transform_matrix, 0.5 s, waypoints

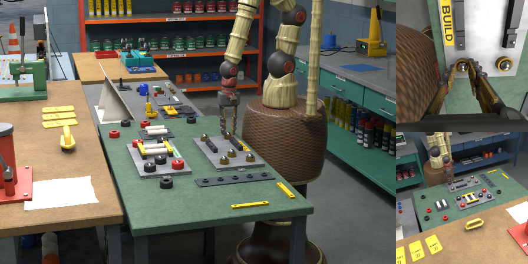R 297 37 47, -1 0 -100, 100 -5 -1, 31. Base. Camera 1176 2330 832, -29 -91 -31, -95 31 0
matrix: 0.053 0.999 -0.008 0.297 0.999 -0.053 -0.004 0.037 -0.004 -0.007 -1.000 0.047; gripper: 0.031
base: 0.000 0.000 0.000

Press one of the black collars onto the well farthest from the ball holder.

matrix: 0.053 0.999 -0.008 0.297 0.999 -0.053 -0.004 0.035 -0.004 -0.008 -1.000 0.064; gripper: 0.068
